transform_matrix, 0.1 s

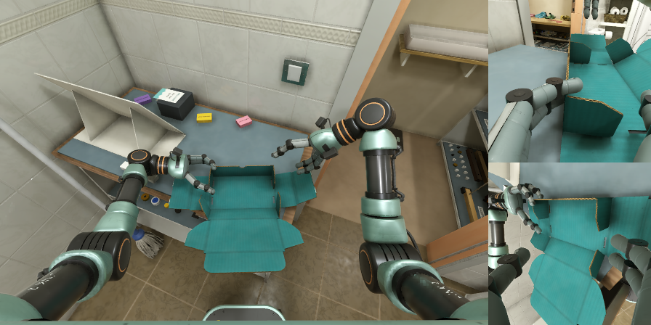R 507 -130 172, 4 68 -73, 7 -73 -68, 91, tips 0 -54 145, 12 54 146, -12 53 146. L 558 98 68, 3 -99 -16, -100 -3 -1, 73, tips 0 88 138, 12 5 137, -12 -11 148. Base. Head 0 52. Camera 123 -1 657, 62 0 -79, 0 -100 0
right matrix: 0.997 0.069 0.043 0.507 0.022 -0.734 0.679 -0.130 0.079 -0.676 -0.733 0.172; gripper: 0.091; thumb: 0.000 -0.054 0.145; index: 0.012 0.054 0.146; middle: -0.012 0.053 0.146
left matrix: -0.009 -1.000 0.030 0.558 -0.160 -0.028 -0.987 0.098 0.987 -0.014 -0.160 0.068; gripper: 0.073; thumb: 0.000 0.088 0.138; index: 0.012 0.005 0.137; middle: -0.012 -0.011 0.148
base: 0.000 0.000 0.000
head: -0.002 0.908

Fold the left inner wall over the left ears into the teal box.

right matrix: 0.998 0.062 0.005 0.506 0.038 -0.668 0.743 -0.081 0.050 -0.741 -0.669 0.171; gripper: 0.090; index: 0.012 0.053 0.147; middle: -0.012 0.054 0.146
left matrix: 0.026 -0.999 0.021 0.551 -0.175 -0.026 -0.984 0.099 0.984 0.022 -0.176 0.046; gripper: 0.070; thumb: 0.000 0.088 0.137; index: 0.012 -0.003 0.142; middle: -0.012 0.003 0.142
